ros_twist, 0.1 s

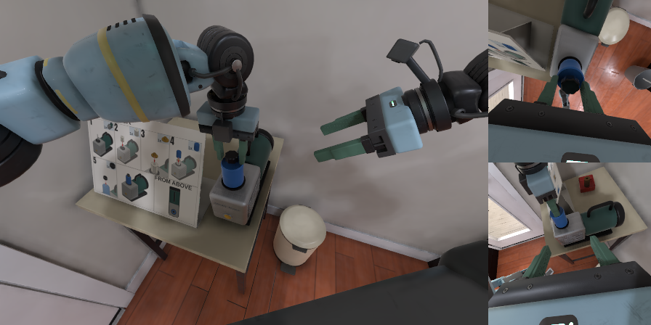R 420 -222 1091, 44 61 -66, 81 -59 -1, 76. L 496 -50 1014, 0 0 -100, -46 -89 0, 43. Base. Head -12 46. Camera 196 -17 1304, 68 -14 -72, -21 -98 0

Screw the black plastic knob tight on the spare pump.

right_twist: {linear: {x: 0.000, y: 0.000, z: 0.000}, angular: {x: 0.00, y: 0.00, z: 0.00}}
right_gripper: {position: 0.076}
left_twist: {linear: {x: 0.002, y: 0.006, z: -0.003}, angular: {x: 0.01, y: 0.02, z: 2.15}}
left_gripper: {position: 0.043}
cmd_vel: {linear: {x: 0.000, y: 0.000}, angular: {z: 0.00}}
head: {pan: 0.00, tilt: 0.00}
